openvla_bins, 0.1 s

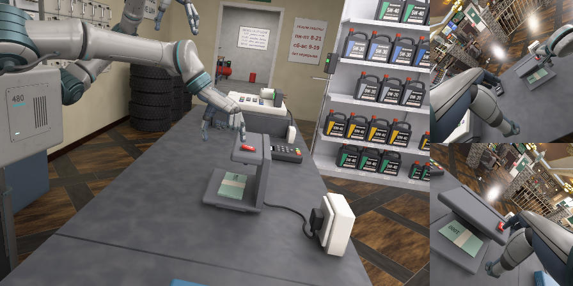R 25 -14 761, -2 95 30, 99 6 -13, 52, tips 15 -1 122, 15 95 120, 6 36 87, -9 31 79, -18 32 70. L -117 -348 904, -12 94 32, -99 -14 6, 93, tips 15 10 122, 21 -103 119, 4 -105 123, -13 -106 119, -28 -102 98. Camera 410, 12 -94 -32

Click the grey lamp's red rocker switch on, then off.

128 134 130 128 128 128 143 128 128 128 128 128 128 128 128 128 128 128 128 128 128 128 128 128 128 128 128 128 255 128 128 128 128 128 128 128 128 128 128 128 128 128 128 128
